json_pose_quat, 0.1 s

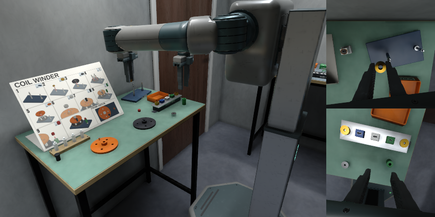R 394 -9 125, 0 0 -100, 1 -100 0, 48. L 716 71 129, -1 0 -100, 10 -100 0, 25. Base. Camera -195 936 514, 55 -72 -43, -80 -60 -3
{"right": {"position": [0.394, -0.009, 0.125], "rotation": [0.001, -1.000, -0.006, -0.002], "gripper": 0.048}, "left": {"position": [0.716, 0.071, 0.129], "rotation": [0.001, 0.999, 0.048, -0.003], "gripper": 0.025}, "base": [0.000, 0.000, 0.000]}

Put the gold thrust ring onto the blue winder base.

{"left": {"position": [0.732, 0.048, 0.124], "rotation": [0.000, 1.000, 0.016, 0.001], "gripper": 0.000}}
